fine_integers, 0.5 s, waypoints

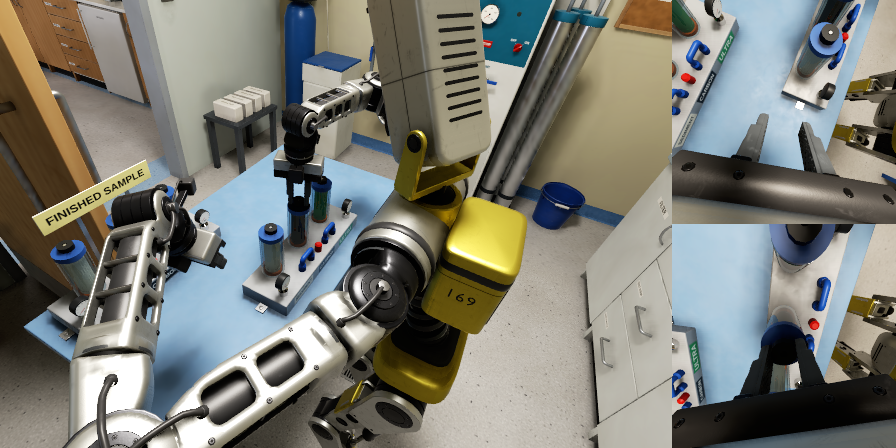R 355 -87 188, 0 0 -100, -93 -37 0, 29. L 368 202 224, 9 -46 -88, -98 -19 0, 39. Base. Camera -17 498 717, 31 -69 -66, -88 -47 8
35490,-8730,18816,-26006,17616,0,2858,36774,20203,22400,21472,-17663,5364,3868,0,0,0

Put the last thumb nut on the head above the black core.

35489,-8730,18719,-24446,19722,0,0,36759,20209,22433,21472,-17665,5365,3868,-12,1,-1
